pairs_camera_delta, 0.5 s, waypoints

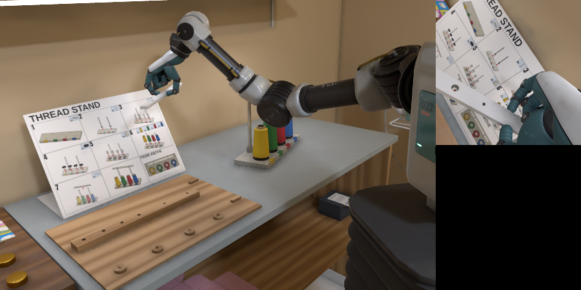R -159 -141 1146, 5 94 34, -96 -5 28, 9, tips 16 29 107, 18 62 108, 6 45 62, -10 43 56, -22 42 51. Base. Camera 523, -5 -94 -34

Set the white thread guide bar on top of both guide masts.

position x=+0 y=+0 z=+0 rotation rx=-0.1 ry=+0.0 rz=+0.0 grip=-9 thumb thumb_x=-1 thumb_y=+3 thumb_z=-3 index index_x=+2 index_y=-9 index_z=-5 middle middle_x=+0 middle_y=+0 middle_z=+0 ring ring_x=+0 ring_y=-1 ring_z=+0 little little_x=+0 little_y=+0 little_z=+0 | base forward=-1 left=+1 turn_left=-15.3
